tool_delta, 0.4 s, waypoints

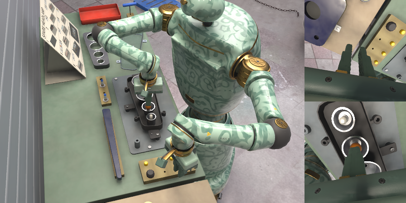R -12 988 947, 0 100 0, -100 0 -7, 0. L 89 910 572, 0 100 1, -50 0 86, 15. Base. Camera 1083, 0 72 69, 100 0 0

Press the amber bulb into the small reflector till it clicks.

R495508478500500500528 L500500500 B500500500
